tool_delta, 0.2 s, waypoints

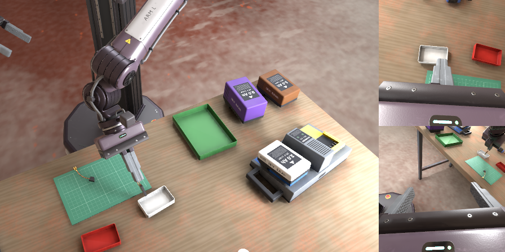R -460 606 832, 85 48 -20, -7 -28 -96, 110. L -88 700 463, 39 74 -55, -82 0 -58, 0. Camera 783, 4 74 67, 100 -5 0

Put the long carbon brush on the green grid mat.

R500500500500500500500 L466508486499500501503
